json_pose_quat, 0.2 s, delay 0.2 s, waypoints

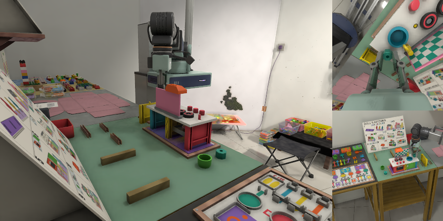R 493 -392 126, 0 0 -100, 73 -69 0, 24. Camera 1064 -766 269, -79 54 -28, 56 83 1
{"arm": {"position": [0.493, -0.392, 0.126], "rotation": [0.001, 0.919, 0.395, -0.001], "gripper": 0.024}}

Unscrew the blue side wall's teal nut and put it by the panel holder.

{"arm": {"position": [0.493, -0.392, 0.127], "rotation": [-0.001, 0.905, 0.425, 0.001], "gripper": 0.018}}
